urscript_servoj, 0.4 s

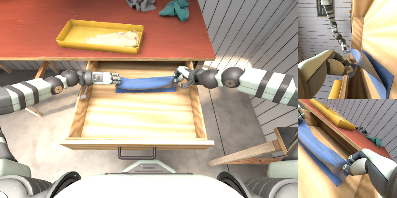R joints 92 52 67 109 19 18 -55, 542 -121 814, 7 39 -92, 95 24 17, 0, tips 12 38 103, 19 43 106, 3 38 106, -11 38 102. L joints 84 54 61 86 -13 -43 -143, 535 146 818, 50 -56 -66, 31 83 -46, 0, tips 14 -33 105, 19 -45 106, 3 -39 105, -11 -39 103. Torso joints 651. Base. Head 0 60. Camera 122 -1 1367, 50 0 -87, 0 -100 0
servoj([1.6131, 0.9121, 1.1734, 1.8965, 0.3324, 0.3192, -0.9542]) # right
rq_move(255) # right
set_thumb([0.012, 0.038, 0.103]) # right
set_index([0.019, 0.043, 0.106]) # right
set_middle([0.003, 0.038, 0.106]) # right
set_ring([-0.011, 0.038, 0.102]) # right
servoj([1.4690, 0.9508, 1.0626, 1.5066, -0.2221, -0.7494, -2.5021]) # left
rq_move(255) # left
set_thumb([0.014, -0.033, 0.105]) # left
set_index([0.019, -0.045, 0.106]) # left
set_middle([0.003, -0.039, 0.105]) # left
set_ring([-0.011, -0.039, 0.103]) # left
set_torso([0.651])
set_base([0.000, 0.000, 0.0000])
set_head([0.0008, 1.0484])

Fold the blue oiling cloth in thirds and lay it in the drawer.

servoj([1.5722, 0.9452, 1.1367, 1.9766, 0.2657, 0.4007, -1.0039]) # right
set_thumb([0.019, 0.071, 0.080]) # right
set_index([0.014, 0.018, 0.092]) # right
set_middle([0.005, 0.026, 0.097]) # right
servoj([1.4467, 0.9977, 1.0143, 1.5911, -0.2475, -0.6951, -2.5654]) # left
set_thumb([0.020, -0.076, 0.077]) # left
set_index([0.015, -0.017, 0.090]) # left
set_middle([0.005, -0.028, 0.097]) # left
set_ring([-0.011, -0.039, 0.102]) # left
set_base([0.000, 0.000, 0.0004])
set_head([0.0000, 1.0464])
